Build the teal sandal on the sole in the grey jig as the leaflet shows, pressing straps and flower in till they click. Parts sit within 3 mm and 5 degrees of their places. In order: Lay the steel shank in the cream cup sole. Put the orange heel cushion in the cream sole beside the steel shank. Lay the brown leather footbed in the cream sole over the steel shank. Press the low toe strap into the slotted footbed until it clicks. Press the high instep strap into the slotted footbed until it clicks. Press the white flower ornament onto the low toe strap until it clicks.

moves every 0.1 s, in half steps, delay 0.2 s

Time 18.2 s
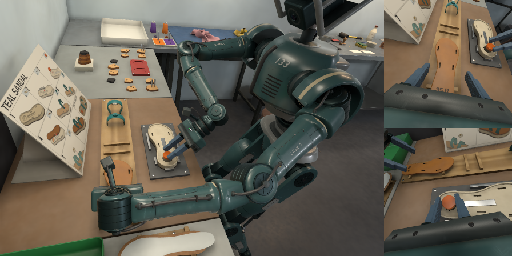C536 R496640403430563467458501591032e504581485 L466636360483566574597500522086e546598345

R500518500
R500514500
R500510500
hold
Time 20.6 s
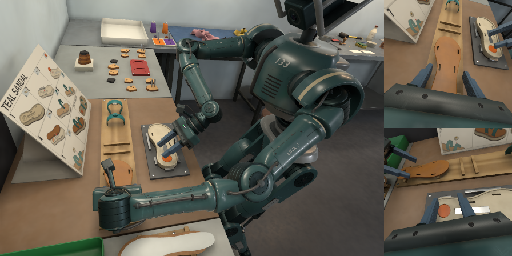C536 R488639409430564469460501592046e502579495 L464643365483566574598500522072e545601348

R420482570500506500500e497474570
R421482571501508498500e501480571
R421482571501508498500e503478563
R422486569500506500500e507482560
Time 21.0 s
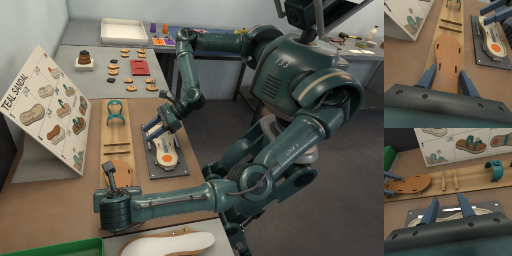C536 R473636421428564472464501593046e501574506 L464644365483566573597500523055e545601348

R420490570500506500500e508484557
R424498569500506500500e509490549
R427506566500506500500
R438508555500504500500
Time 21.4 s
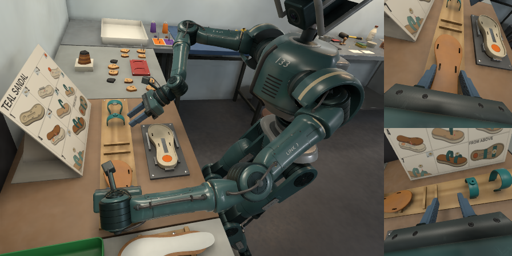C536 R457633435428564475468501595046e502570519 L464644365483566573597500523055e545601348

R454510542
R474506522500502500500
R490502509
R499500502
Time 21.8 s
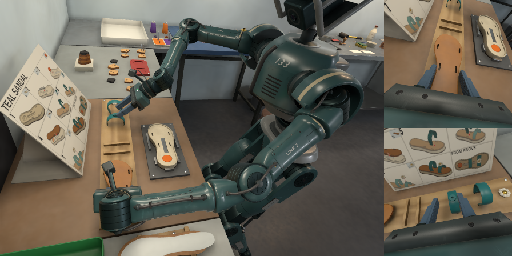C536 R443635448427565477471501596046e504571527 L464644365483566573597500523055e545601348

hold
hold
hold
L500488500
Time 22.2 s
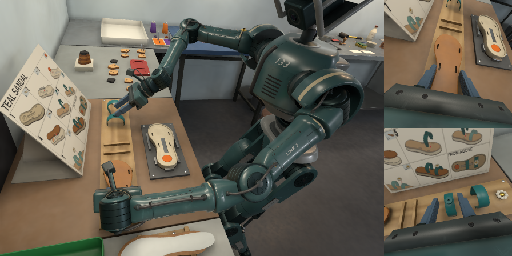C536 R442635448427565478472501596046e504571527 L464644365483566573597500523055e545601348

L500476504
L507474531
L517482562
L525484591
L528484605
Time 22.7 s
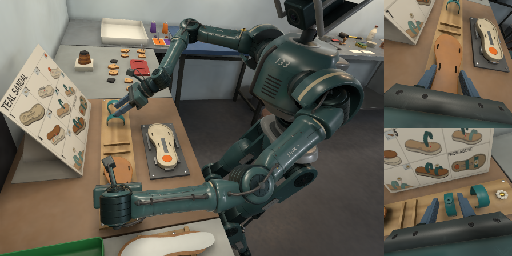C536 R442635448427565478472501596046e504571527 L465640367483566573597500523055e547602346

L529486610e526530499
L530488610
L529494608
L527500607
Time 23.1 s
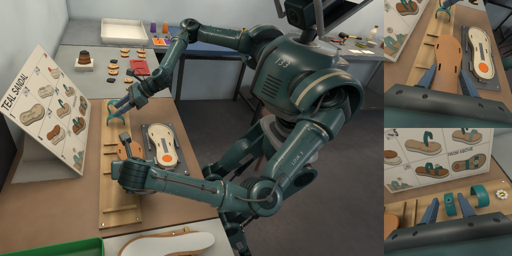C536 R442635448427565478472501596046e504571527 L470638388482566573597500523055e554611345

L523502590
L517502567
L511504538
L504502517
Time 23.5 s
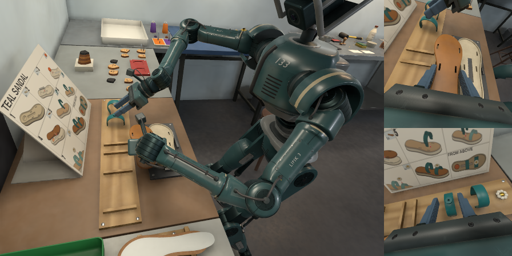C536 R442635448427565478472501596046e504571527 L476637411482566573597500523055e556616349

hold
hold
hold
hold
hold
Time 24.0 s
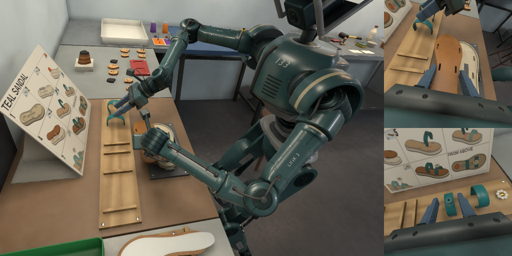C536 R442635448427565478472501596046e504571527 L477638414483566573597500523055e556617350

L521502506
L546504513
L564508516
L564508516
L548510514
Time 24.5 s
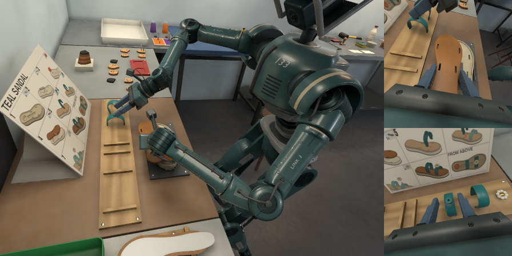C536 R442635448427564478472501596046e504571527 L484639416482566573597500523055e562619347

L525510507
L509512504
L502514501
L500510500
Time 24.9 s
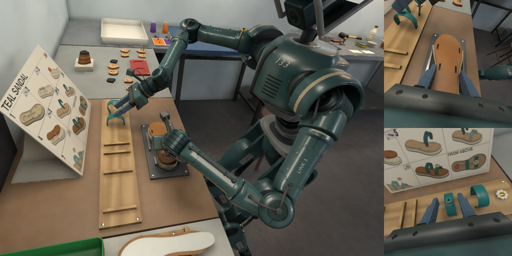C536 R442635448427565478472501596046e504571527 L491641418483566573597500523055e567621345

hold
hold
hold
L500500500500500500510
hold
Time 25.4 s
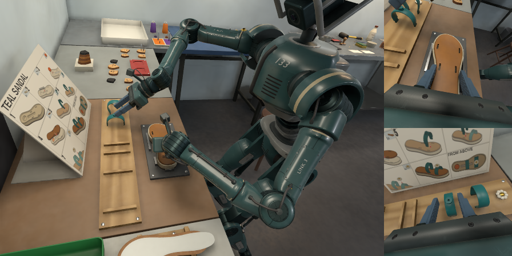C536 R442635448427565478472501596046e504571527 L491642418483566573597500523055e567622346

hold
hold
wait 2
R491514496 L500484496
R483528494500500500492 L502468488500500500515
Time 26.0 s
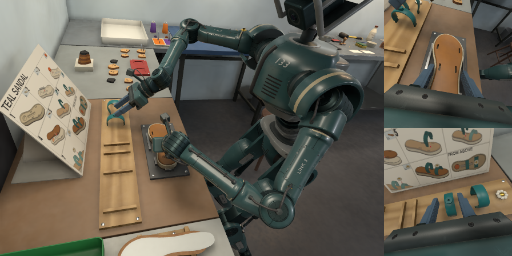C536 R442635448427565478472501596046e504571527 L491642418483566573597500523065e567622346

R483534494 L508458462
R487530495e497512486 L515454439
R493524497 L518452425e526466454
R496516499 L519450424
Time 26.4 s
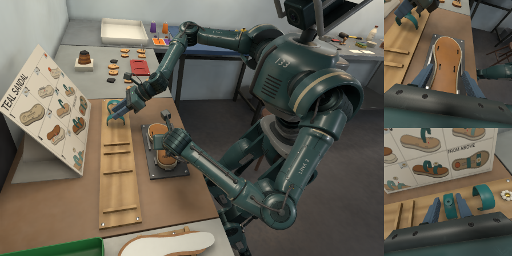C536 R439640447427565478472501596038e503575524 L492636413482566573597500523079e569618341

L514458435
L512470451
L506484474
L502494490
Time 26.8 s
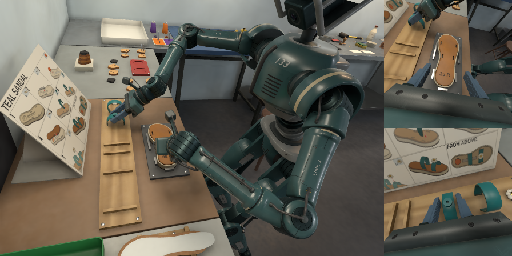C536 R439643447427565478472501596038e503575523 L496626399482566573597500523080e574612333

L500500500
R500500500500500500463
hold
hold
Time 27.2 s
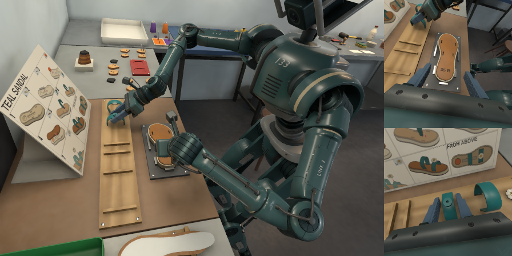C536 R439643447427565478472501596038e503575523 L496625396482566573597500523080e574611333

hold
hold
hold
R500482500
R504464500
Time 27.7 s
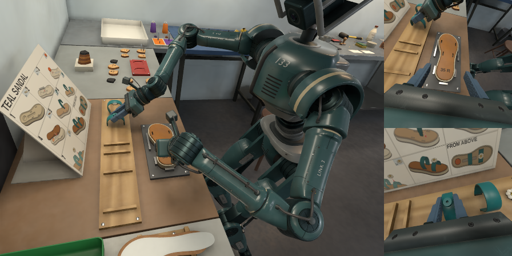C536 R439643447427565478472501596026e503575523 L496625396482566573597500523080e574611333

R529462492
R558472484
R582476476
R594476474e498484495
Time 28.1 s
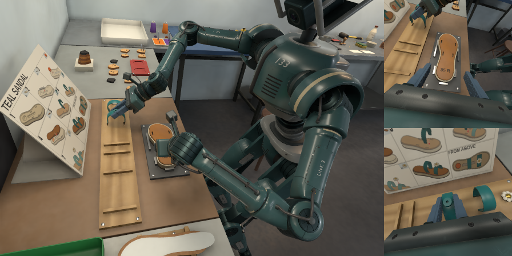C536 R441638446427565478472501596025e503572525 L496625396482566573597500523080e574611333

R601478472
R604484469
R601492470
R599498470e492506460
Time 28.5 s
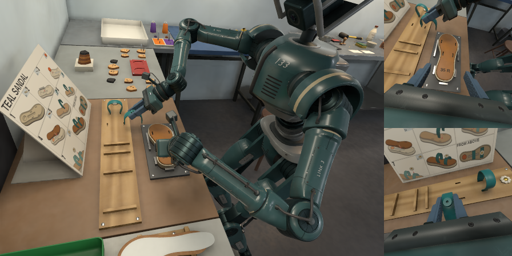C536 R463632441427564478472501596025e503570523 L496625397483566574597500523080e574612333

R585502475
R563506481
R536506490
R517502496
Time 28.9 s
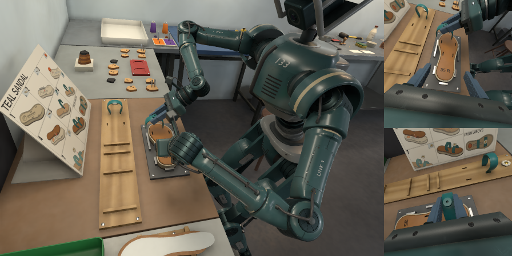C536 R480631436427564478472501596025e502572517 L496625396482566573597500523080e574611333

hold
hold
hold
hold
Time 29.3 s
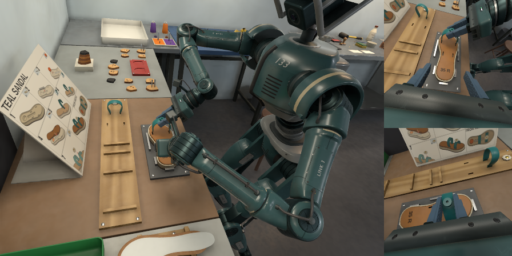C536 R485632435427565478472501596025e501573515 L496625396482566573597500523080e574611333

hold
R500506500
R500514500
R500518500
R500516500
R500510500
hold
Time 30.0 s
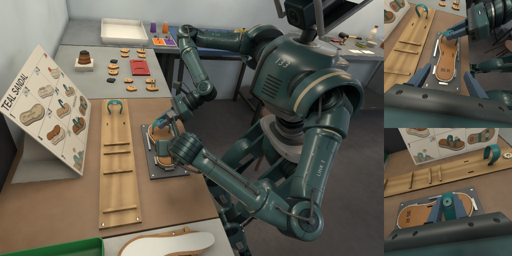C536 R485634435427565478472501596025e501575514 L496625396482566573597500523080e574611333

hold
hold
R500510500
R500520500
R500528500
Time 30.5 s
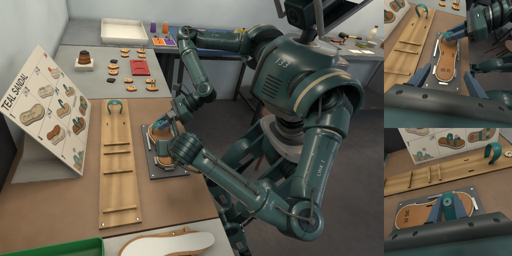C536 R485636435427565478472501596025e501575514 L496625396482566573597500523080e574611333

R500528500e500510494
R500536500
R500544500503498497500
R499546502
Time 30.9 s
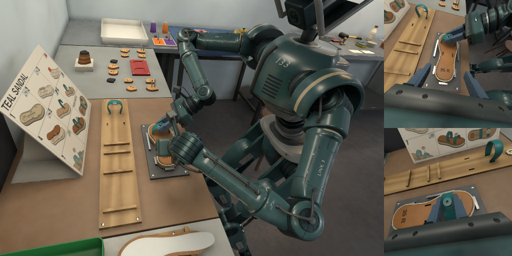C536 R485638435426563478472501596025e501577514 L497624397482566573597500523080e574611333

R500546500
hold
R500548500
R500548500503500493500
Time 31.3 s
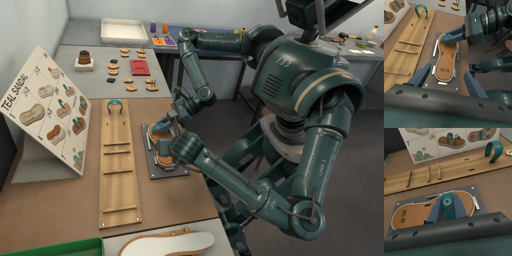C536 R485638435425562477472501596026e501578513 L497625397482566573597500523080e574611333

hold
R500544500
R500530500
R500514500
R500504500
R500496500
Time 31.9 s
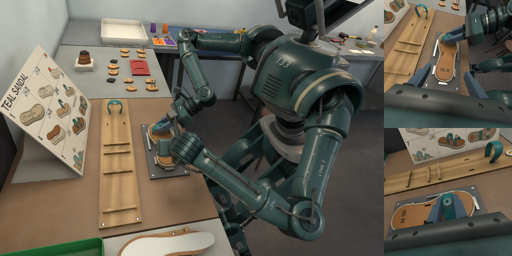C536 R485638435425562477472501596026e501578513 L497625397482566573597500523080e574612333

hold
hold
hold
R500498500
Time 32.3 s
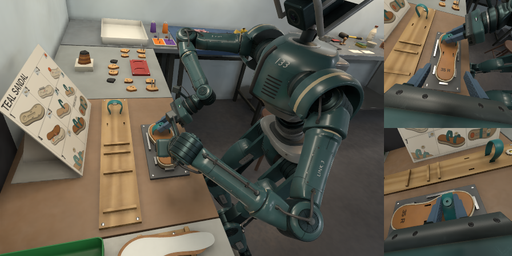C536 R485638435427565478472500596025e501577514 L496625396482566573597500523080e574612333

hold
R500502500
R500504500500500500512
hold
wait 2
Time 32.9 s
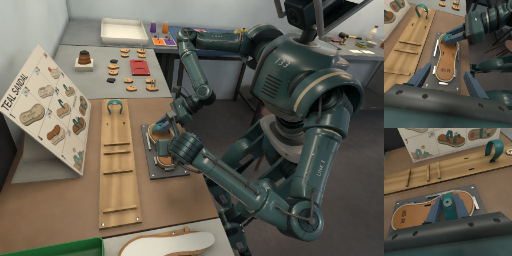C536 R485638435427565478472500596034e501577514 L496625396482566573597500523080e574611333

hold
R500502500
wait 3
R496476499
R487454499500500500507e498466512
R463458518e502464533
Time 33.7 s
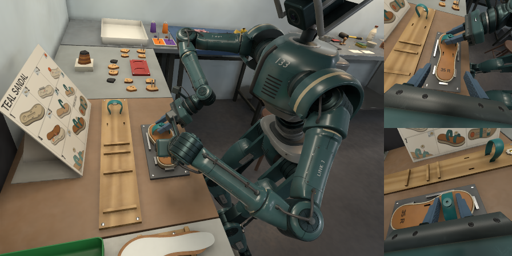C536 R485638435427565478472500596037e501576514 L496625396482566573597500523080e574611333

R440480539e508472552
R423492554e514480565
R420494557e517482567
R417492560
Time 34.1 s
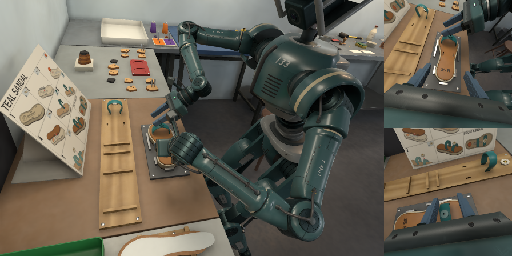C536 R478631438427565478472500596044e502571520 L496625396482565573597500523080e574611333

R416494562
R419496561
R417498560e516490536
R418502558
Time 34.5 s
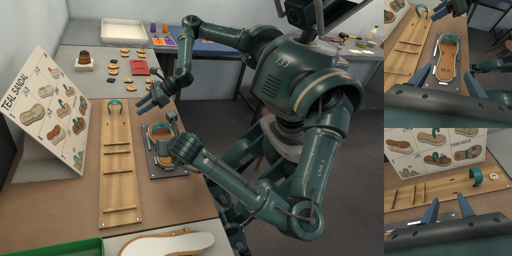C536 R461630450427565478472500596044e506568533 L496625396482566573597500523080e574611333

R423506556498502499500
R436512548
R452510535
R473506520
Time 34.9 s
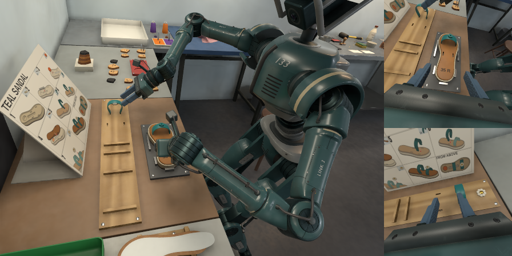C536 R443631462427565478472501596044e509567540 L496625396482566573597500523080e574611333

R488502508
hold
R500500500
hold
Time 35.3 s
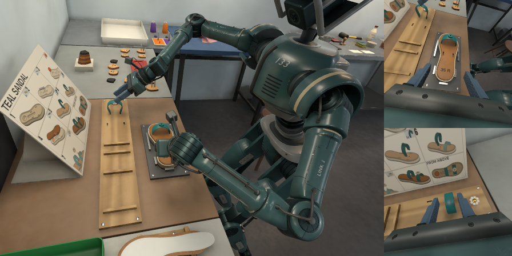C536 R437632467427565478472501596044e509568541 L496625396482566573597500523080e574611333

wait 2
R490512498
R482522495500498500492e491508484
R483528494e490508481
R489526496
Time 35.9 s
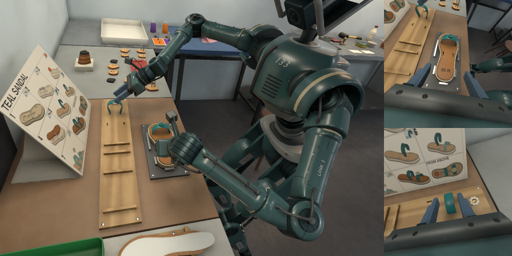C536 R435634467427565478472501596044e509569539 L496625397482566573597500523080e574611333

R494522498
R496512499
R498506499
R500502500
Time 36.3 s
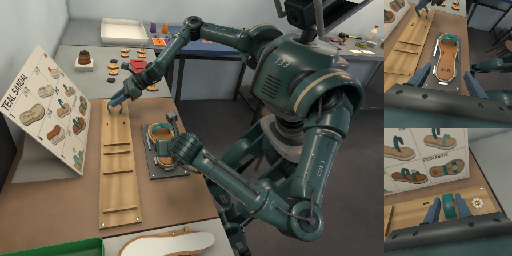C536 R433639466427565478472501596036e508571537 L496625397482566573597500523080e574611333

hold
R500500500500500500464
hold
R500500500
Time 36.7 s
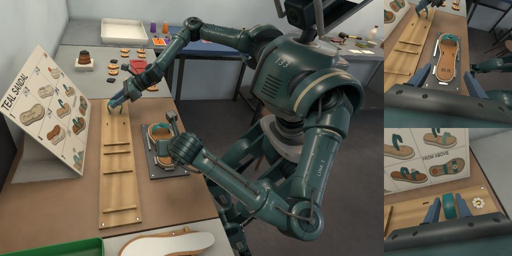C536 R433639466427565478472501596036e508571537 L496625396482566573597500523080e574611333

hold
hold
hold
R500480500
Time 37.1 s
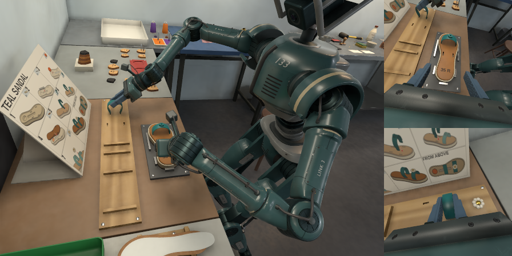C536 R433639466427565478472501596024e508571537 L496625396482566573597500523080e574611333

R503464497
R518464477
R535480453e491490479
R548488431e484494464
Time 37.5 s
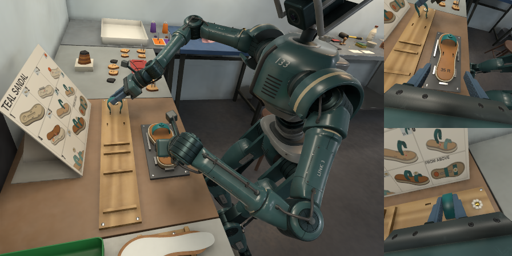C536 R434634465427565478472501596024e508569538 L496625397482566573597500523080e574611333

R556486421e481494454 Le500494500
R560486416e481494448
R560486416
R560484416
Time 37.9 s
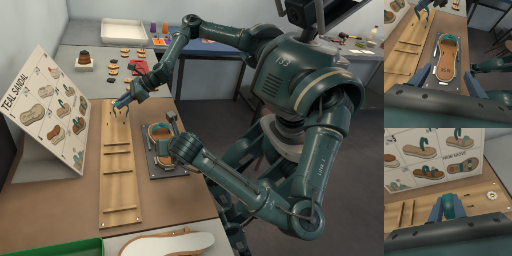C536 R446631449427565478472501596024e504567529 L496625397482566573597500523080e574611333

R561484419
R565488420e487498433
R567490425e490496430
R576492435e494500431
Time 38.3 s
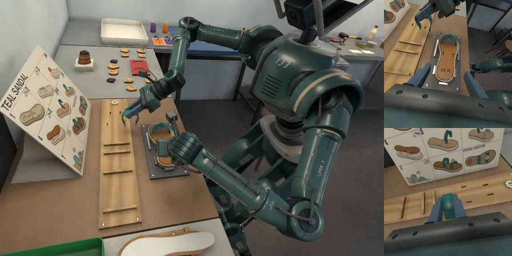C536 R459628432427565478472501596024e501567516 L496625396482566573597500523080e574611333

R587498448e497508441
R593502463e497508452
R594506478e499510459
R581508490e500510466
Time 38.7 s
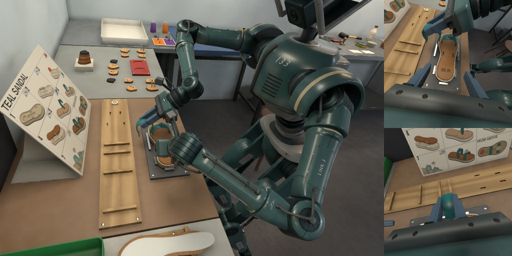C536 R476627421427565478472501596024e501568504 L496625396482566573597500523080e574610333

R562506496e502508473
R532504500
R515502499
hold
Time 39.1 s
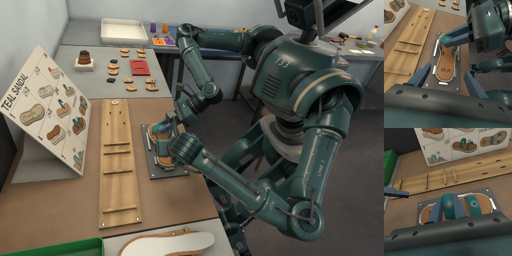C536 R490628420427565478472501596024e501570498 L496625397482566573597500523080e574611333

hold
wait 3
R499508502
R499514502
R499518502502498501500
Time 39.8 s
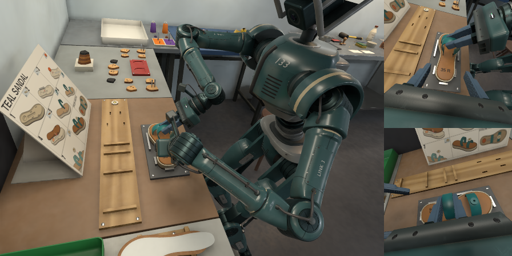C536 R490628420427565478472501596024e501570498 L496625396482566573597500523080e574611333

R500516500
R501512498
hold
hold
